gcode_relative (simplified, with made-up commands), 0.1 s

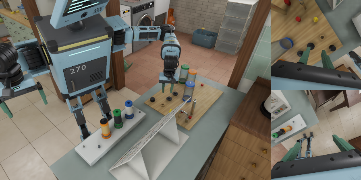R 391 -331 1184, 0 0 -100, 0 -100 0, 110. L 391 386 925, 0 0 -100, -64 -77 0, 38. Base. Camera 1023 -263 1650, -65 42 -63, 56 83 -2

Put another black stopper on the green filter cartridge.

T2 G91 G1 X0.2 Y5.1 Z-9.8
